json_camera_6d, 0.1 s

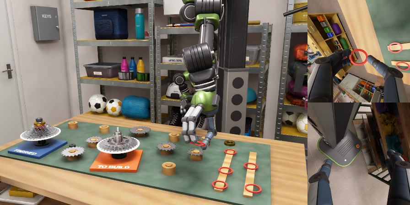R 229 72 1774, 10 93 -34, -59 -22 -78, 126, tips 0 -75 146, 12 74 147, -12 74 147. L 120 105 745, -25 91 -33, 72 40 57, 37, tips 0 28 145, 12 -26 146, -12 -27 146. Base. Camera 1352, -2 -97 -24
{"right": {"position": [0.229, 0.072, 1.774], "rotation": [0.801, -0.276, -0.531, -0.591, -0.223, -0.775], "gripper": 0.126, "thumb": [0.000, -0.075, 0.146], "index": [0.012, 0.074, 0.147], "middle": [-0.012, 0.074, 0.147]}, "left": {"position": [0.120, 0.105, 0.745], "rotation": [-0.649, 0.097, 0.754, 0.720, 0.400, 0.568], "gripper": 0.037, "thumb": [0.000, 0.028, 0.145], "index": [0.012, -0.026, 0.146], "middle": [-0.012, -0.027, 0.146]}, "base": [0.000, 0.000, 0.000]}

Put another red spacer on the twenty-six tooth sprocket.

{"right": {"position": [0.229, 0.072, 1.774], "rotation": [0.801, -0.277, -0.531, -0.591, -0.223, -0.775], "gripper": 0.126, "thumb": [0.000, -0.075, 0.146], "index": [0.012, 0.074, 0.147], "middle": [-0.012, 0.074, 0.147]}, "left": {"position": [0.074, 0.095, 0.740], "rotation": [-0.841, 0.039, 0.540, 0.485, 0.499, 0.718], "gripper": 0.022, "thumb": [0.000, 0.023, 0.144], "index": [0.012, -0.023, 0.146], "middle": [-0.012, -0.022, 0.145]}, "base": [0.000, 0.000, 0.000]}
